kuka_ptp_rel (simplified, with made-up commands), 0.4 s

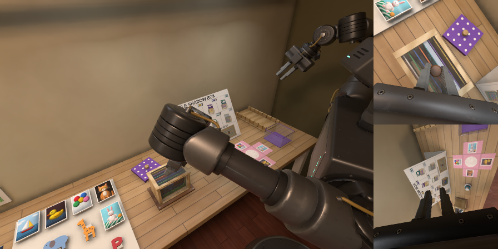R joints 14 122 45 141 -72 35 95, 341 -360 412, 57 8 -82, -79 33 -52, 18. L joints 115 14 -123 103 -68 -10 17, 611 186 129, 45 18 -87, 37 -93 0, 22. Torso joints 661. Base. Camera 201 577 721, 50 -67 -55, -82 -57 -5

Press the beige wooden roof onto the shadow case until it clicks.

L: GRIP(44.4)
